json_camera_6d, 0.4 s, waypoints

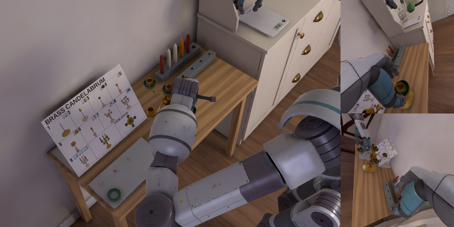R 338 -453 1704, 1 62 79, -99 12 -8, 37, tips 22 29 153, 30 87 155, 5 87 155. L 78 -37 1578, 0 59 81, -7 81 -59, 67, tips 21 -15 153, 30 -102 155, 6 -102 155. Base. Camera 1485, -1 -61 -79
{"right": {"position": [0.338, -0.453, 1.704], "rotation": [0.144, 0.778, -0.611, -0.989, 0.122, -0.079], "gripper": 0.037, "thumb": [0.022, 0.029, 0.153], "index": [0.030, 0.087, 0.155], "middle": [0.005, 0.087, 0.155]}, "left": {"position": [0.078, -0.037, 1.578], "rotation": [0.997, 0.059, -0.041, -0.072, 0.806, -0.588], "gripper": 0.067, "thumb": [0.021, -0.015, 0.153], "index": [0.030, -0.102, 0.155], "middle": [0.006, -0.102, 0.155]}, "base": [0.000, 0.000, 0.000]}

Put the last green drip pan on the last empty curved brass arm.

{"right": {"position": [0.338, -0.453, 1.704], "rotation": [0.145, 0.778, -0.611, -0.989, 0.122, -0.079], "gripper": 0.038, "thumb": [0.021, 0.029, 0.153], "index": [0.030, 0.087, 0.155], "middle": [0.005, 0.087, 0.155]}, "left": {"position": [0.026, -0.003, 1.541], "rotation": [0.997, 0.058, -0.043, -0.072, 0.805, -0.588], "gripper": 0.067, "thumb": [0.021, -0.014, 0.153], "index": [0.030, -0.102, 0.155], "middle": [0.006, -0.102, 0.155]}, "base": [0.000, 0.000, 0.000]}
